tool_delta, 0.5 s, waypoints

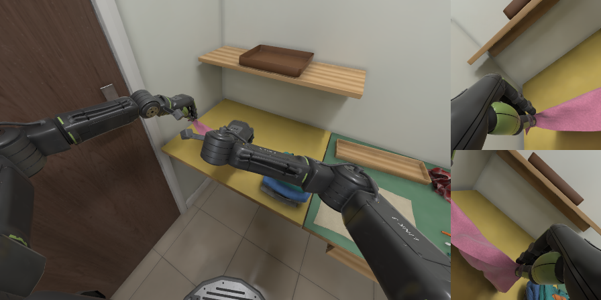R 39 398 430, 16 92 36, 37 -40 84, 0, tips 15 38 126, 22 52 126, 4 51 127, -13 47 121, -28 49 109. L -132 400 586, 20 92 33, -48 39 -78, 0, tips 15 -39 126, 22 -52 126, 4 -49 126, -13 -47 122, -27 -48 109. Base. Head 8 45. Camera 583, 0 71 70, 100 0 0

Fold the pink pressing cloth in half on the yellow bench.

R504503447490501498500t501523492i499491496m501494497r500501500l500501500 L495496447511500500500t502481493i498511496m501505497r500500500l500499500 E500501
